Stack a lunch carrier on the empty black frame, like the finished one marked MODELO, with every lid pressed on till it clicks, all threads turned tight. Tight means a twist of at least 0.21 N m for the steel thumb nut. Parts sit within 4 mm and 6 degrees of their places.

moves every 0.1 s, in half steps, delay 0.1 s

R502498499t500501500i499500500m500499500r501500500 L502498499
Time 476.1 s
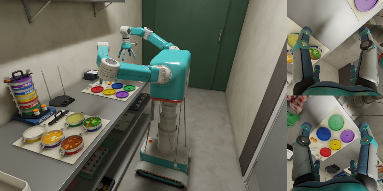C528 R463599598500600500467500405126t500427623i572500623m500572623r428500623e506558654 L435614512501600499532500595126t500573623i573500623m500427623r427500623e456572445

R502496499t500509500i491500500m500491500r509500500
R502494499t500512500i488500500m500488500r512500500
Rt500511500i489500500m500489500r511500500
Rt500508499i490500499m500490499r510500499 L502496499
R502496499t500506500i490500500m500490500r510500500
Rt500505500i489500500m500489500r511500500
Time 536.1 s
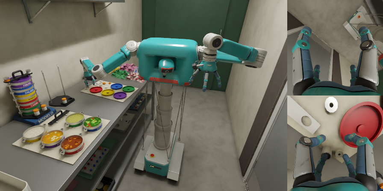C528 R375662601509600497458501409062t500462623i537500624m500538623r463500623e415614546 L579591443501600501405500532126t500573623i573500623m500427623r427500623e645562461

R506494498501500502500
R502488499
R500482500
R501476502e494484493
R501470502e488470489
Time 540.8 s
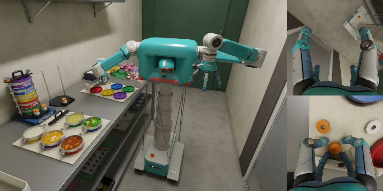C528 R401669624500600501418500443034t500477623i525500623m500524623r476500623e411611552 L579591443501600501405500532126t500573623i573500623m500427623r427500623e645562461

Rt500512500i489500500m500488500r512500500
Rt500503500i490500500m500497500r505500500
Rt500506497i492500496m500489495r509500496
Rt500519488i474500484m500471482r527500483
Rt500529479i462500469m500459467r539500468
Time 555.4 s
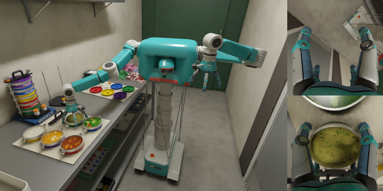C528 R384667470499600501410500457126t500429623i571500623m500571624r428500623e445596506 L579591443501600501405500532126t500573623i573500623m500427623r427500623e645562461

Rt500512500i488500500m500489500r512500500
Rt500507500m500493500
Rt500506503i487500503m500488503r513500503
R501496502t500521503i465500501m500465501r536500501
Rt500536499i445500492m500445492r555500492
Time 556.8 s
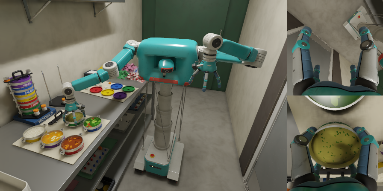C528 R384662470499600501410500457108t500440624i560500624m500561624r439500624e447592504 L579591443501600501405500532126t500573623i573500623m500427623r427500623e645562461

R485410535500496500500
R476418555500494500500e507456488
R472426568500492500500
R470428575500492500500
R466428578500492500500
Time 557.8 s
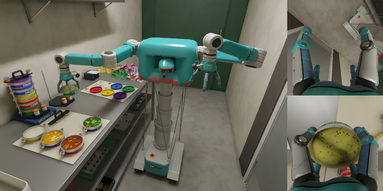C528 R370623504500600501416501446108t500440624i560500624m500561624r439500624e442573504 L579591443501600501405500532126t500573623i573500623m500427623r427500623e645562461

R467428580500492500500
R467430580500492500500
R466432578500492500500
R467432580500492500500
R466436585500492500500
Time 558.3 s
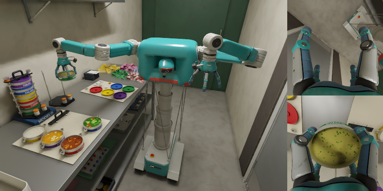C528 R361605526500600501420501440108t500440624i560500624m500561624r439500624e430563512 L579591443501600501405500532126t500573623i573500623m500427623r427500623e645562461

R465444589500492500500
R462456592e451468554
R459466595501498502500
R459478597
R458488601
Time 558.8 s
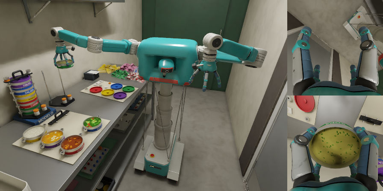C528 R349593553500600501423501436108t500440624i560500624m500561624r439500624e416556528 L579591443501600501405500532126t500573623i573500623m500427623r427500623e645561461

R458494599500500500500
R460496599
R462496592
R467494580t500535498m500444490
R475494559
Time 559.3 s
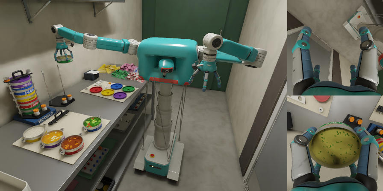C528 R339593576500600501423501436108t500440624i560500624m500561624r439500624e404555550 L579591443501600501405500532126t500573623i573500623m500427623r427500623e645561461

R484494540
R493496519
R500496506
hold
hold
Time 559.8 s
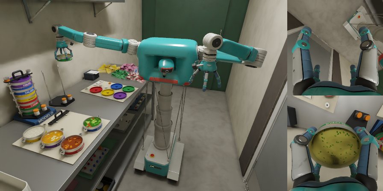C528 R336593584500600501423501436108t500440624i560500624m500561624r439500624e402555556 L579591443501600501405500532126t500573623i573500623m500427623r427500623e645561461

B501500500
B508500500
B520500500
B533500500
B545500500
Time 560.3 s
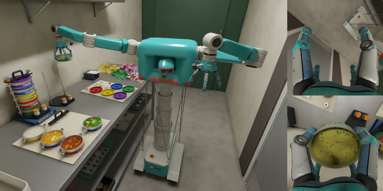C528 R334593576500600501423500436108t500440624i560500624m500561624r439500624e399555548 L577591436501600500405500532126t500573623i573500623m500427623r427500623e642561453

B553500500
B558500500
B559500500
B556500500
B549500500
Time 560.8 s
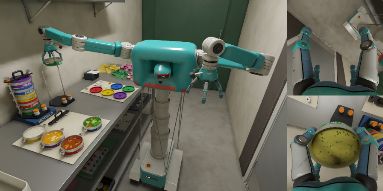C528 R325593549500600501423501436108t500440624i560500624m500561624r439500624e390555520 L568591409501600501405500532126t500573623i573500623m500427623r427500623e632561425

B539500500
B526500500
hold
hold
hold
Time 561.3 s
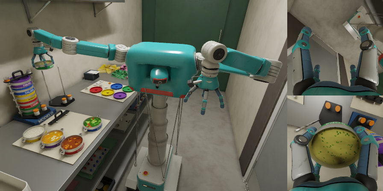C528 R320593535500600501423501436108t500440624i560500624m500561624r439500624e386555509 L563592395501600501405500532126t500573623i573500623m500427623r427500623e628561414

R504496507500506500500
R505498509500514500500
R508498521500522500500
R511496530502526499500
R510498528502524499500
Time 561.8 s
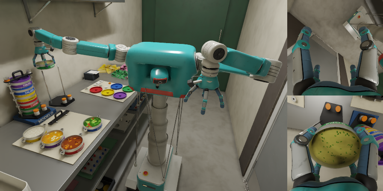C528 R322594540500600502414501448108t500440624i560500624m500561624r439500624e386556509 L563591396501600501405500532126t500573623i573500623m500427623r427500623e628561414

R507500519500518500500
R506500513500514500500
R505502511500512500500
R505518509500508500500
R504534507
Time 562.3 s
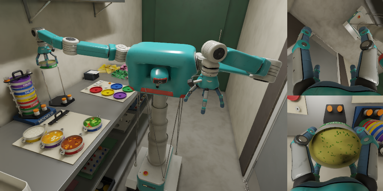C528 R323595544501600502409501459108t500440624i560500624m500561624r439500624e385558509 L563591396501600501405500532126t500573623i573500623m500427623r427500623e628561414

R501534504
R500526500
R502520501t500534498i445501490m499443490r555501490
R502516501i445501490m499443490r555501490
R501514502i445501490m499443490r556501490
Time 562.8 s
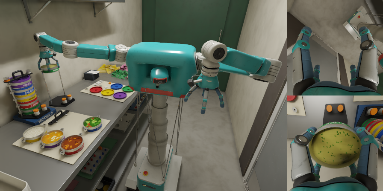C528 R324603544500600502408501460108t500440624i560500624m500562624r439500624e385562507 L564591396501600501405500532126t500573623i573500623m500427623r427500623e628561414

Rt500535498m500444491r555500490
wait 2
R500498500
R500484500
R501468502
R502454501
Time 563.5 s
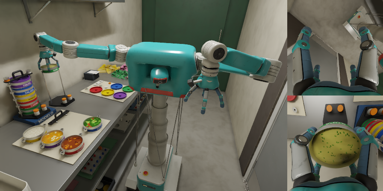C528 R323600544501600502408502460108t500440624i560500624m500562624r439500624e385560508 L563591396501600501405501532126t500573623i573500623m500427623r427500623e628562414

R502456499
R499466498500498500500
R498478492500492500500
R497486490500490500500e502486501
R496492487500486500500
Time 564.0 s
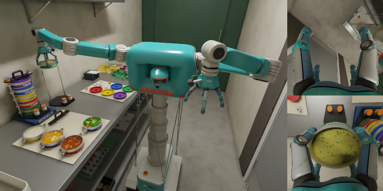C528 R323594543501600502410502457108t500440624i560500624m500562624r439500624e386556509 L563591396501600501405500532126t500573623i573500623m500427623r427500623e628561414

R493494483500480500500
R491494477500478500500
R492494473500476500500
R494494479501480502500
R496494487500486500500
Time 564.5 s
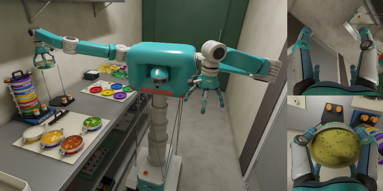C528 R321593537501600503420502440108t500440624i560500624m500562624r439500624e386556508 L563591396501600501405500532126t500573623i573500623m500427623r427500623e628561414

hold
R500496500498498501500
hold
R502494501
hold
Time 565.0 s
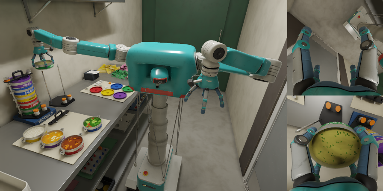C528 R320593535500600502423501437108t500440624i560500624m500562624r439500624e386556509 L563591396501600501405500532126t500573623i573500623m500427623r427500623e628561414

hold
R505496509500506500500
R507498517500514500500
R510498526500522500500
R513498532500526500500
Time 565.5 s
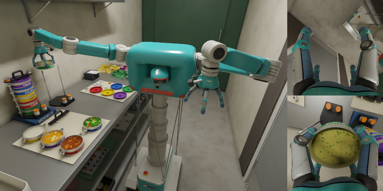C528 R321593538500600502417501445108t500440624i560500624m500562624r439500624e386556509 L563591396501600501405500532126t500573623i573500623m500427623r427500623e628561414

R512498528502522499500
R509500523502518499500
R507502517500514500500
R506506513501512502500
R505520509
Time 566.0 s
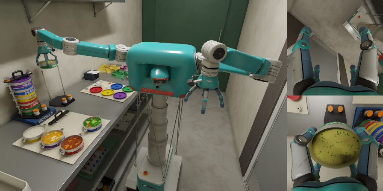C528 R324595544501600502409502458108t500440624i560500624m500562624r439500624e386557509 L563591396501600501405500532126t500573623i573500623m500427623r427500623e628561414

R504534505500502500500
R501534502
R501526502
R502518501
R501514502
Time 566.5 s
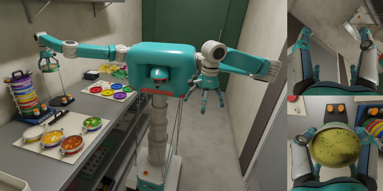C528 R324603545501600503408502460108t500440624i560500624m500562624r439500624e385562507 L563591396501600501405500532126t500573623i573500623m500427623r427500623e628561414

R501506502
hold
hold
hold
hold
R501512502e501498498
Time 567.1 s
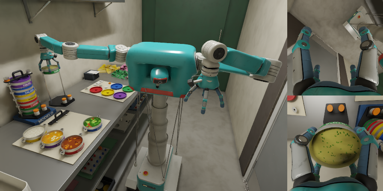C528 R324605545501600503408502460108t500440624i560500624m500562624r439500624e385563506 L563591396501600501405500532126t500573623i573500623m500427623r427500623e628561414

R501530502e502512493
R500552500e500528492
R500572500e498540492
R500586500e500544492
R501592502
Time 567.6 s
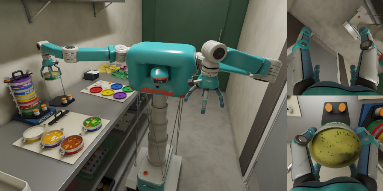C528 R324625545501600503408502460108t500440624i560500624m500562624r439500624e385571505 L563592396501600501405500532126t500573623i573500623m500427623r427500623e629561414

R502596499
R501594502
R501596502
R500592500
R502584499
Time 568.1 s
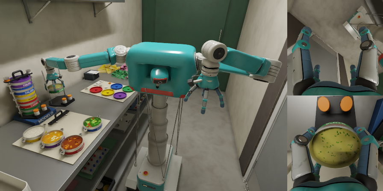C528 R323652545500600503408502460108t500440624i560500624m500562624r439500624e386586507 L563591396501600501405500532126t500573623i573500623m500427623r427500623e628562414

R502574501e507562519
R501556502e510558520
R501540502e509544516
R501524502e506530513
R502516501
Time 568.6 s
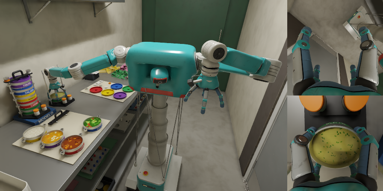C528 R323665545500600503408502460108t500440624i560500624m500562624r439500624e388600511 L563591396501600501405500532126t500573623i573500623m500427623r427500623e628562414

R502506499
R500500500
hold
hold
Rt500527500i457500496m500457497r543500496
Rt500509501i485500502m500485502r515500502
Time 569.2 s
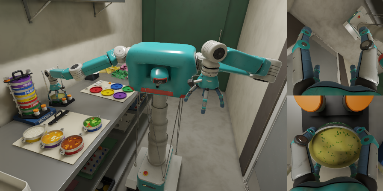C528 R323666545500600503408501460112t500438624i562500624m500564624r438500624e388600512 L563591396501600501405500532126t500573623i573500623m500427623r427500623e628561414

Rt500499500i501500500m500501500r499500500
Rt500498500i502500500m500502500r498500500
Rt500497500i503500500m500503500r497500500
Rt500497501i503500501m500503501r497500501
Rt500490500i508500500m500506500r492500500
Rt500491499m500506499
Ri505500499r495500499
Ri502500499r498500499
R501496502
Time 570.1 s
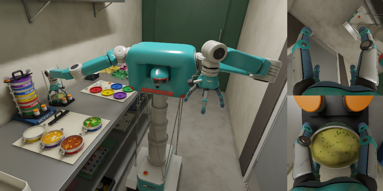C528 R323666545500600503409501460126t500427623i572500624m500572623r428500623e388600512 L563591396501600501405500532126t500573623i573500623m500427623r427500623e628561414

R501490502m500501500
R501480502t500504500i496500500m500496500r504500500
R500462500t500512500i488500500m500488500r512500500
R500442500t500512500r512500500
R501420502t500510500i489500500m500489500r511500500
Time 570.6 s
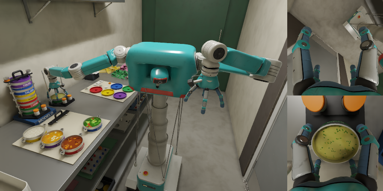C528 R323659545500600503408501460112t500437624i562500624m500562624r438500624e387597509 L563591396501600501405500532126t500573623i573500623m500427623r427500623e628561414

R502402501t500507500i490500500m500489500r511500500
R501392502t500506500i489500500m500489500r511500500
R501388502t500505500i489500500m500489500r511500500e491442490
R501388502t500506500i489500500m500489500r511500500e492438494
R501388502t500507500i489500500m500489500r511500500
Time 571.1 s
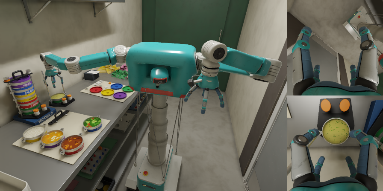C528 R324630545500600503408501460088t500446624i548500624m500548623r452500623e385583505 L563591396501600501405500532126t500573623i573500623m500427623r427500623e628561414

R501388502t500508500i489500500m500488500r512500500
R500390500t500509500i488500500m500488500r512500500
R501394502t500509500i488500500m500488500r512500500
R503404503t500509500i487500500m500487500r513500500e499430513
R512424505t500512500i488500500m500489500r508500500e508432498
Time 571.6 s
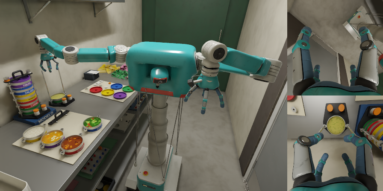C528 R324600545500600503408501460056t500460624i530500624m500530624r471500624e385566508 L563592396501600501405501532126t500573623i573500623m500427623r427500623e628562414

R526446509500504500500t500513500i494500500m500494500r506500500e512446484
R549468517500508500500t500513499i496500499m500496499r504500499e517462464
R569484524498510501500t500505498i492500497m500492497r509500497e522466452
R588492531500512500500t500513494i478500490m500478490r523500490e526470447
R600498536500514500500t500503499i495500499m500496499r504500499
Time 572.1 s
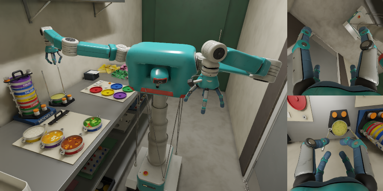C528 R339594549500600502406501467031t500474622i519500621m500519621r481500621e390554498 L563591396501600501405500532126t500573623i573500623m500427623r427500623e628561414

R607500538500514500500t500513496i485500493m500486493r514500493
R607498538500514500500t500496503i512500505m500512505r488500505
R604498537499514498500t500497503m500510504
R604498537499514498500i513500505
R607498538499516498500r494500502
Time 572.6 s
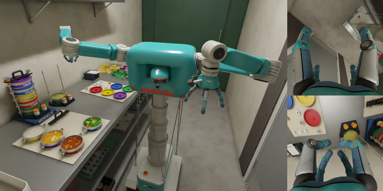C528 R371594560500600501402500481032t500476623i522500623m500522623r478500623e393554491 L563591396501600501405500532126t500573623i573500623m500427623r427500623e628562414

R607498538500516500500
R607500538500514500500
R604498537499514498500
R605498539499514498500
R605498539500514500500
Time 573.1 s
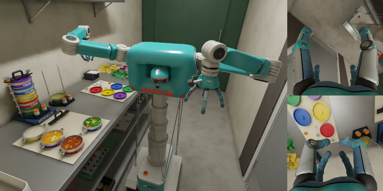C528 R400594569500600500400500495034t500476624i523500623m500523623r477500623e391551496 L563591396501600501405500532126t500573623i573500623m500427623r427500623e628562414

R605498539500514500500
R604498537499514498500
R604500537499516498500e481490580
R607500538499516498500
R607498538500514500500
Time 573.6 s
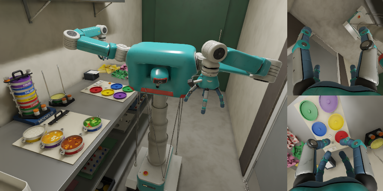C528 R426594577500600500400500508034t500476624i523500623m500523623r477500623e387547517 L563591396501600501405500532126t500573623i573500623m500427623r427500623e628561414

R607498538500514500500
R605498539499514498500
R602502537499514498500
R593514534500514500500
R581528529500514500500
